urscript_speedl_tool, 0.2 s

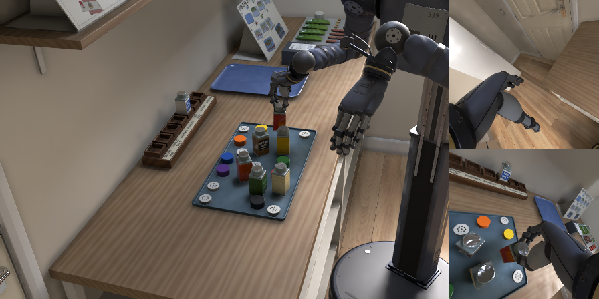R 139 876 1615, 0 100 0, -54 0 84, 28, tips 15 26 124, 23 69 125, 6 69 125, -10 40 59, -21 40 53. L 242 617 980, 0 100 0, 72 0 70, 96, tips 15 12 123, 21 -106 124, 4 -106 125, -13 -107 122, -28 -104 102. Base. Camera 1882, -4 54 84, 100 7 0

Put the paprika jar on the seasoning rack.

speedl(in_tool([0.000, 0.001, -0.010, 0.00, 0.00, 0.00]), a=5) # right
rq_move(221) # right
set_thumb([0.000, 0.000, 0.000]) # right
set_index([0.000, 0.000, 0.000]) # right
set_middle([0.000, 0.000, 0.000]) # right
set_ring([0.000, 0.000, 0.000]) # right
set_little([0.000, 0.000, 0.000]) # right
speedl(in_tool([0.000, 0.000, 0.000, 0.00, 0.00, 0.00]), a=5) # left
rq_move(0) # left
set_thumb([0.000, 0.000, 0.000]) # left
set_index([0.000, 0.000, 0.000]) # left
set_middle([0.000, 0.000, 0.000]) # left
set_ring([0.000, 0.000, 0.000]) # left
set_little([0.000, 0.000, 0.000]) # left
set_base([0.000, 0.000, 0.00])
